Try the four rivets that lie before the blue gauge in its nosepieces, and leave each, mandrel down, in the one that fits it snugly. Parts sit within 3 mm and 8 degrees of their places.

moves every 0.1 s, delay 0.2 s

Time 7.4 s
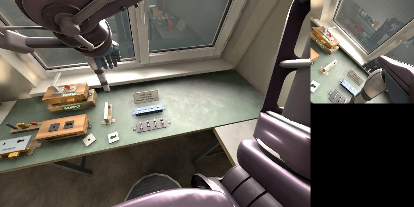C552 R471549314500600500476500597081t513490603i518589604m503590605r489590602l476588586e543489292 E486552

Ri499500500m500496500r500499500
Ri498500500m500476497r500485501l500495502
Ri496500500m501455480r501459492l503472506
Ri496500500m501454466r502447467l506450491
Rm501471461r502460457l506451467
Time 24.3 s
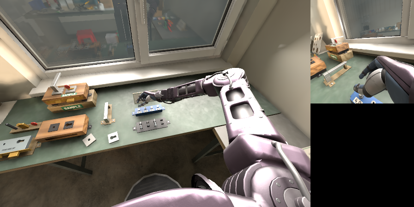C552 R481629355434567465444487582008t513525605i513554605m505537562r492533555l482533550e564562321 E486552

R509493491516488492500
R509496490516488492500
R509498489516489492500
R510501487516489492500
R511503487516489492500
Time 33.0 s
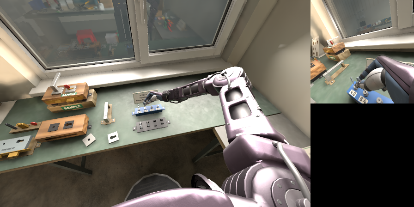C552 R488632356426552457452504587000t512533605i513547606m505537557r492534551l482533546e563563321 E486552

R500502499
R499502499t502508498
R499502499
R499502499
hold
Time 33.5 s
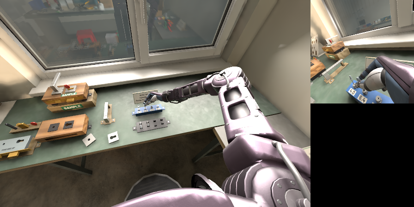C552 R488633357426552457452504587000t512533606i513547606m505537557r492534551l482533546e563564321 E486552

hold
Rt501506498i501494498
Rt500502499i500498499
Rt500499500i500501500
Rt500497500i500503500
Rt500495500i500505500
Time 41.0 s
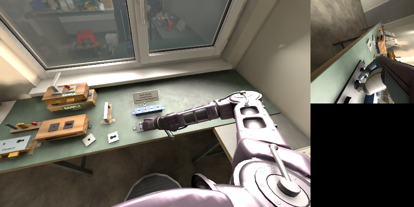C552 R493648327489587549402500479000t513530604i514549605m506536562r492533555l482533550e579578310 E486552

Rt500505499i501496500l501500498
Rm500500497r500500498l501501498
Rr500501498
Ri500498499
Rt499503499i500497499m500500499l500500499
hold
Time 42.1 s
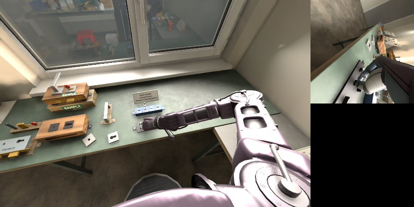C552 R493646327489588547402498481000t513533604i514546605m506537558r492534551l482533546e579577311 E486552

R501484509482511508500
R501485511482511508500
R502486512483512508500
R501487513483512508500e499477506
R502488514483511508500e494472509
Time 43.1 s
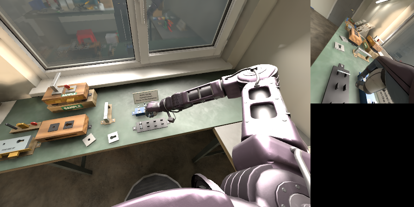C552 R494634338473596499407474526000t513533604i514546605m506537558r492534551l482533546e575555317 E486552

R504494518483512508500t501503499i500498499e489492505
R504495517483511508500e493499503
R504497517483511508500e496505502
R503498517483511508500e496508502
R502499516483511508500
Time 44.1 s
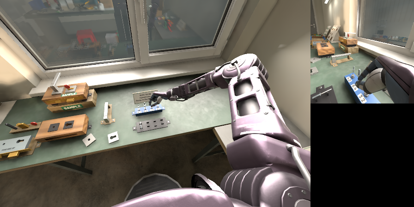C552 R497631354441572463434484574000t514533604i514546605m506537558r492534551l482533546e566554321 E486552

R503504510483512508500e508524495
R501504508483512508500e502518497
R500505506484511507500
R500503504489508505500
hold
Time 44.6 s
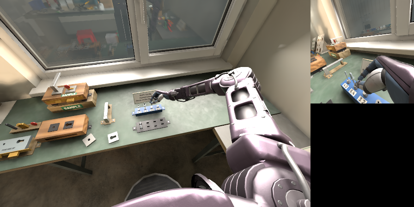C552 R497632358426553458449497586000t514533604i514546605m506537558r492534551l482533546e568564319 E486552

hold
hold
R500501497499500502500
R501503496498500505500
R501503497
R500502499
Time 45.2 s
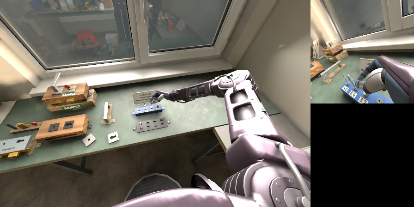C552 R497632359423548458452500588000t514533604i514546605m506537558r492534551l482533546e568566319 E486552

R498501500
R498501500
R499501500
R500502499
hold
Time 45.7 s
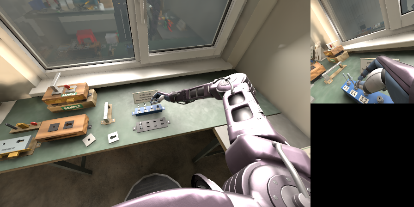C552 R498634359422546458452499588000t514533604i514546605m506537558r492534551l482533546e568568319 E486552

R499500499500500500500
hold
hold
hold
Rt500501500i500499500
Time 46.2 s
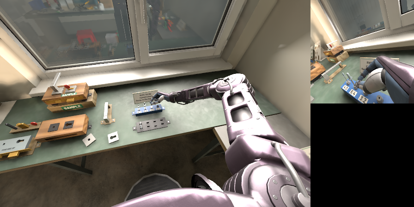C552 R498634359422545457452500588000t514533604i514546605m506537558r492534551l482533546e567568319 E486552

Rt499500500i500499500
Rt500498500i500502500
Rt500496500i499504500
Rt500496500i499505500
Rt500496500m500500501r500500501l500500501
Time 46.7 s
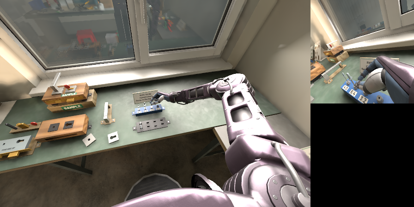C552 R498634359422545457452500588000t514532604i514548605m506537558r492534551l482533546e567568319 E486552

Rt500496500i500503500m500500502r500500502
Ri500503500l500499502
Rt500497500m500500502r500500502l500499502
Rt499498501m500500502r500500502l500499502
hold
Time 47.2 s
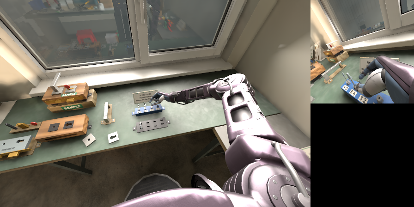C552 R498634359422545457452500588007t513525604i513553605m506536561r492534554l482532549e567568319 E486552

Rm500500502l500500501
R502497500r500500501
R505492502
R508487502503498499500
R508485500509494496500
R507486497514491493500
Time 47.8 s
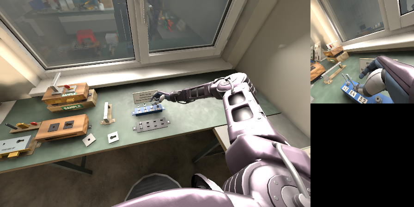C552 R499632359422546457451499587008t513525605i513554605m506536562r492534555l482532550e568566319 E486552

R504488494517490492500
R501491492517489492500
R499493490517489492500
R496495489516489492500
R495497487516490493500
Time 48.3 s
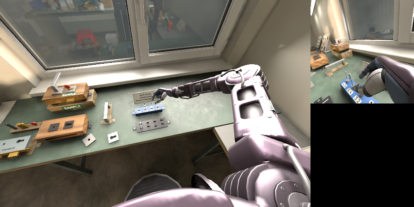C552 R502627357436566460437484576008t513525605i513554605m506536562r492534555l482532550e572558318 E486552

R493499485516490493500
R492500484517490493500
R490502483517489492500
R489504483517489492500
R487505483517490492500
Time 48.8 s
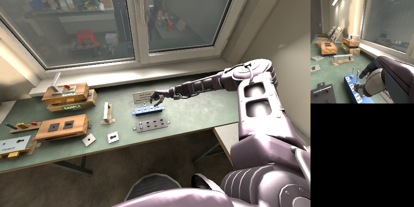C552 R499628350453584473421474556008t513525605i513554605m506536562r492534555l482532550e574555317 E486552

R486506482516490493500e497497502
R486507481516490492500e494497503
R486509480516490492500e494499503
R485509480517490492500e498504501
R486511480517489492500
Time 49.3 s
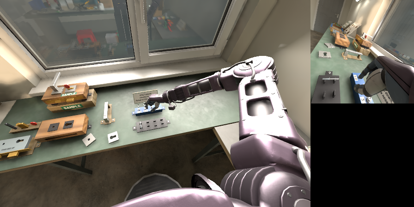C552 R493632342468594491410472534008t513525605i513554605m506536562r492534555l482532550e573554318 E486552

R486510481517489493500
R486511482516489493500
R486511482516490493500e501523497
R487511483517490492500
R489511483517490492500
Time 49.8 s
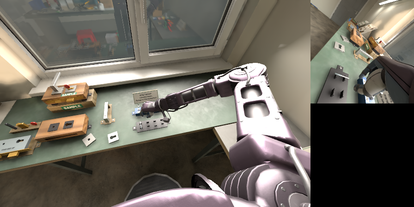C552 R487638335479597513403478511008t513525605i513554605m506536562r492534555l482532550e572561318 E486552

R489511485517490492500
R490511487516490493500
R492511488516490493500
R494510489517489492500
R496509491517489492500e496517497
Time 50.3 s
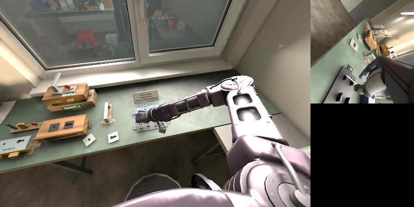C552 R483643330487593534401489491008t513525605i513554605m506536562r492534555l482532550e569570318 E486552

R497509493513492494500e501522493
R500510494507496497500e505522491
R500508496e504515493
R500506498e502510495
R499503499
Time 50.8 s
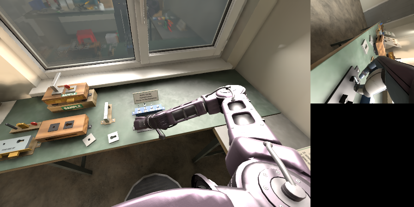C552 R482647327490587549402500479008t513525605i513554605m506536562r492534555l482532550e568578315 E486552

hold
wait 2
Rt500506500i500497501
hold
Ri500496500
Rt500504499i500495499
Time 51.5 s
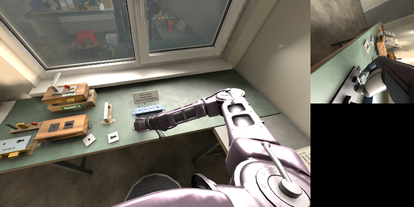C552 R482648327490587549402500479005t513527605i513553606m506536562r492534555l482532550e569580315 E486552

Rt501507498i501493498m500500498r500500498l501501499
Rt501506498m500500497l501501498
Rt501504499r500500497
Rm500500497l500500498
Rr500500498
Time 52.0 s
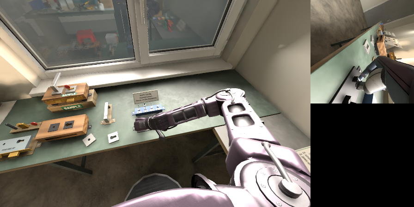C552 R482648327490587549402500479000t512533604i514547605m506537560r492534553l482533548e569580315 E486552

Rl500500499
R499498499
R500495499499500500500
R500489501494504503500
R501485504488508505500
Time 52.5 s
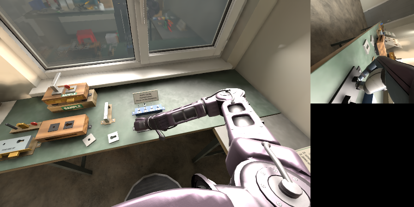C552 R482647327489587548402499480000t513533604i514547605m506537558r492534552l482533547e569579315 E486552

R503483506484511507500
R506483509483512508500
R507485510483511508500
R509486512483511508500
R510487512482511508500
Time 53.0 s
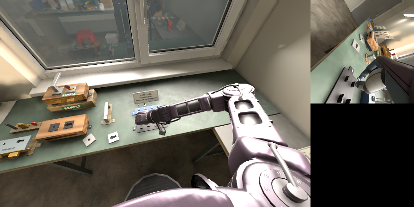C552 R484640330485595526401484499000t513533604i514547605m506537558r492534552l482533547e573573315 E486552

R512488514482512508500
R512489515483511508500e501471505
R514491516483511508500e496465507
R514492517483511507500
R515492518483512507500e488466508
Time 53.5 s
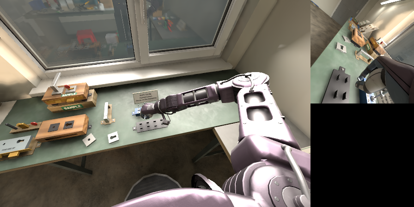C552 R490634336474597501406474524000t513533604i514547605m506537558r492534552l482533547e575560317 E486552

R516492518483512507500e490476505
R517494517483511508500e495486502
R516495518483511508500e497493501
R515497518482511508500e500501500
R515498518482511507500e501506500
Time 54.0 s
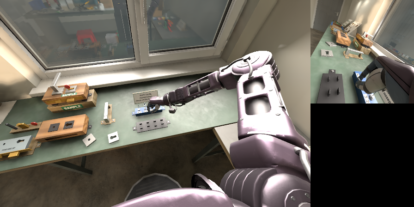C552 R497631344461591482416473546000t513533604i514547605m506537558r492534552l482533547e571549319 E486552

R515499517482511507500e503508499
R513500516483512507500e504511499
R512500516483512508500
R511501516483512508500
R510501515483512508500e505519497
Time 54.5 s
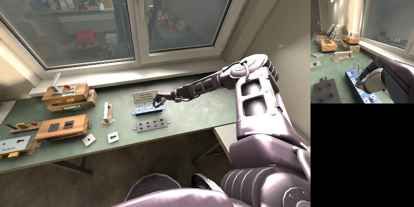C552 R504630353444575465431481570000t513533604i514547605m506537558r492534552l482533547e572553319 E486552

R507502514483511508500e507523495
R507504513483512508500
R504505512483511508500
R502505511484511507500e498517498
R500503506490507504500
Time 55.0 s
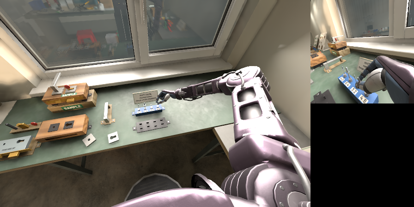C552 R507632360428555458447496585000t513533604i514547605m506537558r492534552l482533547e572562318 E486552

hold
hold
R499500499500500500500
hold
hold
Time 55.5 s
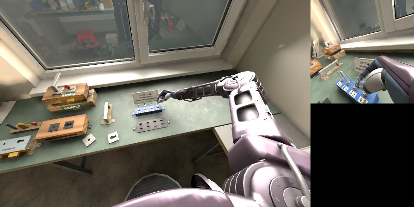C552 R507632361424550458451500587000t513533604i514547605m506537558r492534552l482533547e572565317 E486552

hold
R499501497498500499500
R499503495497500498500
R499503496497500498500
R500502498
R500501500
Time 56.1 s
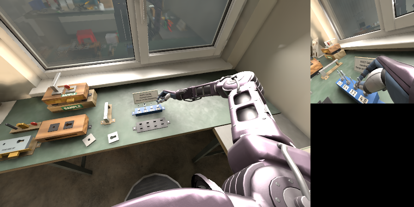C552 R507633360425550456451504587000t513533604i514547605m506537558r492534552l482533547e571565318 E486552

R500501500
R499502500
R499502500
hold
hold
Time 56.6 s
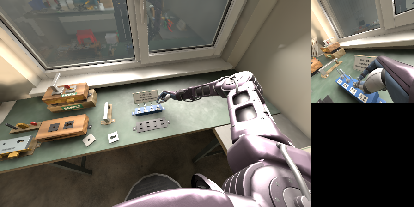C552 R507634360425550456451504587000t513533604i514547605m506537558r492534552l482533547e570566318 E486552

hold
Rt499503499
hold
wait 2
Rt500501500i500499500
Rt501500500i500499500
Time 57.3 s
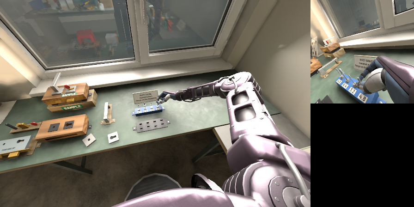C552 R507635360425550456451504587000t512533604i514547605m506537558r492534552l482533547e570566318 E486552

Rt500498500i500502500
Rt500496500i500504500
Rt500495500i500505500
Rt500495500m500500501r500500501l500500501
Rt500496500i499503500m500500502r500500502
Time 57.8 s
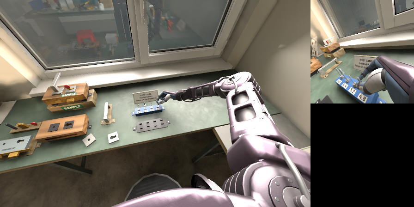C552 R507635360425550456451504587003t512528604i514551605m506537558r492534552l482533547e570566318 E486552

hold
Rm500500502r500500502l500500501
Ri500501500m499500502l500500501
R501496500r500500502l500500501
R505491502m500500502l500500501
R509484503l500500501
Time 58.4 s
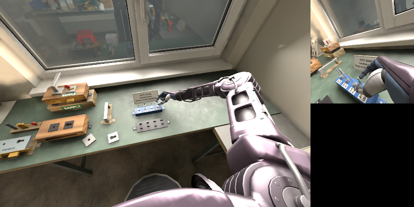C552 R508634361425550456451504587007t512526604i513554605m505536561r492534555l482533548e570566318 E486552

R511479502m500500501l500499502
R509480501
R505488500
hold
R499499499
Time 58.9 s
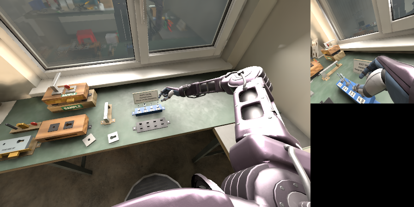C552 R512627362425550456451504587007t512525604i513554605m505536562r492534556l482532550e574560317 E486552

hold
Rt501499500
Rt500495501i499505501
Rt500485502i499517502
Rt500474501i499527501
Rt500471499i500527498
Rt501477497i501520496
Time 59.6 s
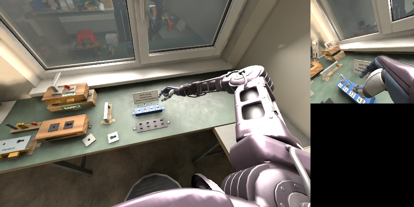C552 R512627362425550456451504587028t512513606i512569607m505536562r492534556l482532550e574560317 E486552

hold
hold
hold
Rt500499500
hold
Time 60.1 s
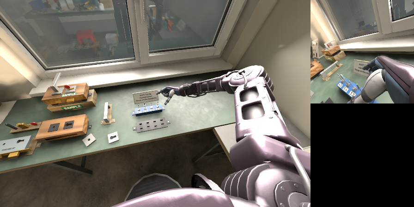C552 R512627362425550456451504587059t513489603i513585605m505536562r492534556l482532550e574560317 E486552

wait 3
R497499499505503496500t500508501i500493498
R496498500510506491500t500511497i500488491
R495497500513508488500t500511495
R494497500513507487500t500511489i500490488
R493498500513505487500t500512489i500497494
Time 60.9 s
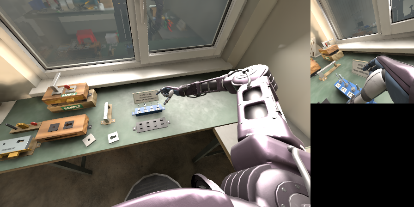C552 R511627363428561467457499590042t513500602i513573599m505536562r492534556l482532550e578557315 E486552

R493498501513504487500t500505493i500497495
R493498501512502487500t500504495i500498498
R494498501511502486500t500501499i500501500
R493498501510501486500t500505499i501495499m500500499r500500499l501501499
R492499501509500485500t500502500i500498500m500500501r499500500
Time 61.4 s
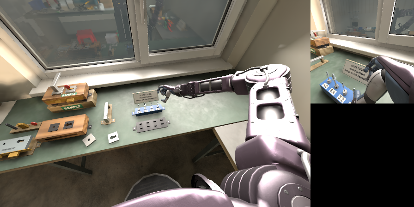C552 R508627364440579483461490592030t513510591i513568591m505536562r492534556l482532550e582556313 E486552

R492500501508499485500t500506498i500494498m500500499r500500499
R492500501508499484500t500499499i500501500m500500501r500500501e494501503
R494501501507498483500i500501500e493503504
R494501500505498483500e491502505
R494502500504498482500e486495508
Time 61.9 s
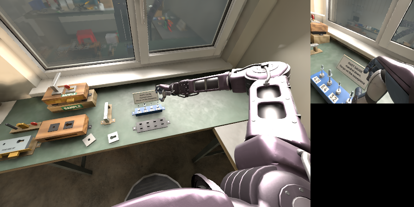C552 R506627365462593496458487590024t513514590i513565591m505536562r492534555l483533550e580555315 E486552

R493503500503498482500e480492511
R494503500502498480500e477489512
R495503500501498481500e477491511
R497502499500499487500
hold
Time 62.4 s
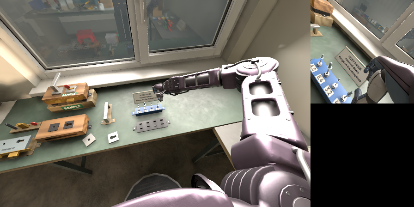C552 R504629366492600500452496588027t513512590i513566591m505536563r492534556l483533550e570552319 E486552

hold
hold
hold
R497503499
R496506500
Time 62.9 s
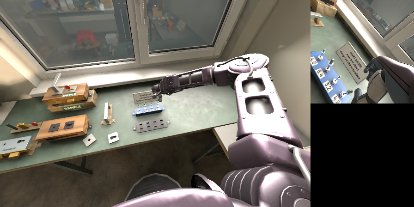C552 R504630366500600500451500587027t513512590i513566591m505536563r492534556l483533550e568552320 E486552

R496507500
R498505500
R499506499
R500507499
R500509498
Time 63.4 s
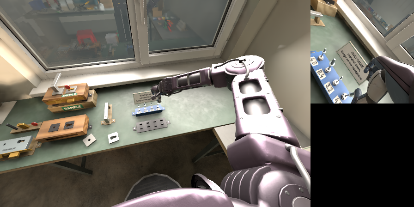C552 R503633366500600500451500587027t513512590i513566591m505536563r492534556l483533550e567554320 E486552

R500510498
R500513499
R500514499t501500500
R500513499
R499511499
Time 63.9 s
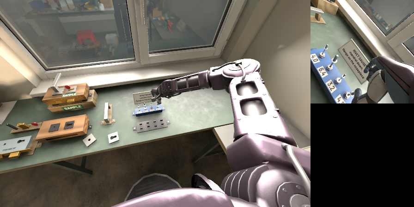C552 R503638366500600500451500587027t513512590i513566591m505536563r492534556l483533550e566558321 E486552

hold
R499502498
R497491498t501499501
R493482498
R486479497t499499500
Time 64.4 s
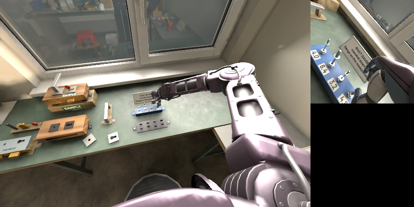C552 R503640366500600500451500587026t514512590i513566591m505536563r492534556l483533550e566559321 E486552

R480484495t499500500
R477491494
R479498495
R486503496
R494505498
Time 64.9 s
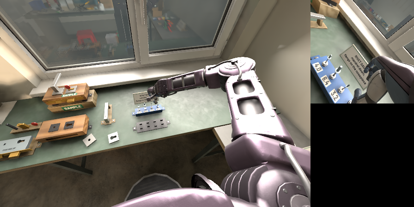C552 R496633365500600500451500587027t513512591i513566591m505536563r492534556l483533550e561556322 E486552

R499505499
R500506499
R500508499
R500511498
R500513499
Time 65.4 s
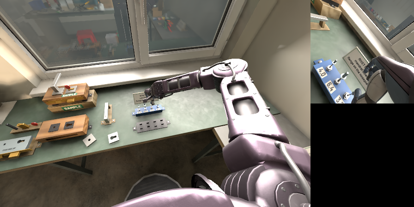C552 R493636364500600500451500587027t513512591i513566591m505536563r492534556l483533550e560558323 E486552

R500514499
R500513499
R500511499
hold
hold
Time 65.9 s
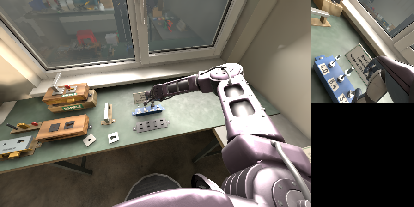C552 R494642364500600500451500587027t513512591i513566591m505536563r492534556l483533550e559562323 E486552

Rt500499500
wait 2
R496485498t500499500
R493470498e501478502
R486464497e496473503
R481472494t500501500
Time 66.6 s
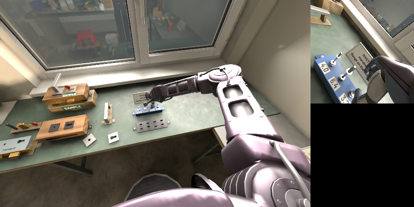C552 R493639364500600500451500587028t513511590i513566591m505536563r492534556l483533550e559559323 E486552

R477485494
R478496495
R486503496
R494505497
R499506499
